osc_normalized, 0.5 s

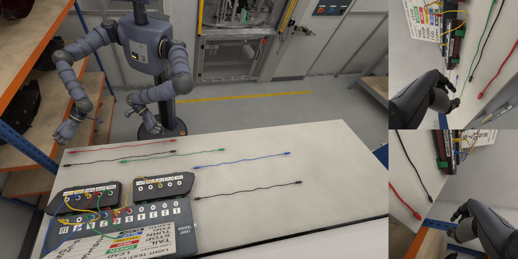R 712 -100 119, 45 -62 -64, 84 53 8, 6, tips 15 32 124, 16 63 125, 7 43 74, -10 40 66, -21 39 59. L 416 319 119, -41 60 -69, -83 -55 1, 7, tips 15 -31 124, 16 -62 125, 6 -44 75, -10 -40 67, -21 -39 60. Base. Camera 888 690 908, -57 -21 -79, -43 90 6

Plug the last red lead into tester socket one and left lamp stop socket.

[-0.019, 0.067, -0.287, -0.119, -0.001, 0.085, 0.86, 0.000, 0.000, 0.000, 0.000, 0.000, 0.000, 0.000, 0.000, 0.000, 0.000, 0.000, 0.000, 0.000, 0.000, 0.000, -0.145, 0.207, -0.288, 0.177, 0.048, 0.059, 0.86, 0.000, 0.000, 0.000, 0.000, 0.000, 0.000, 0.000, 0.000, 0.000, 0.000, 0.000, 0.000, 0.000, 0.000, 0.000, 0.000, 0.000, 0.000]
